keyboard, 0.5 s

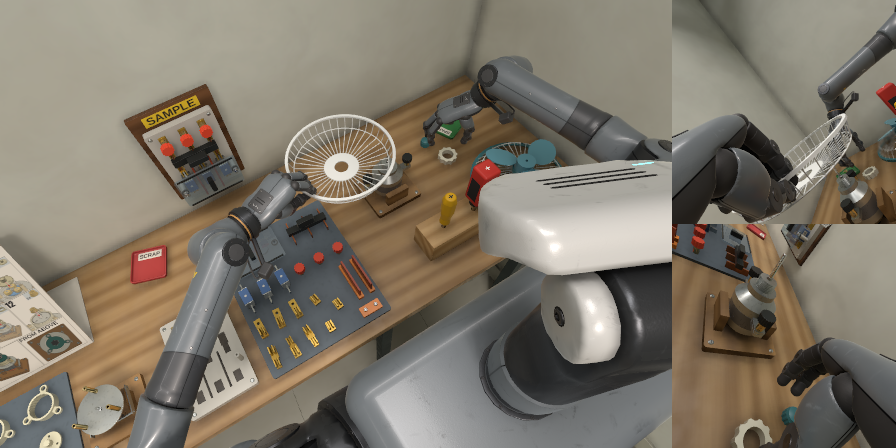R 214 841 718, 0 100 0, -99 0 13, 63, tips 17 7 123, 27 86 125, 6 87 125, -13 40 66. L -119 688 465, 43 73 53, -46 68 -56, 0, tips 16 -43 122, 24 -54 124, 6 -52 125, -13 -41 57. Base. Camera 928, -8 87 50, 100 9 0

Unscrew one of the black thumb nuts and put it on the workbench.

R> a62 r39 s32 e19 x1 L> a94 r6 s75
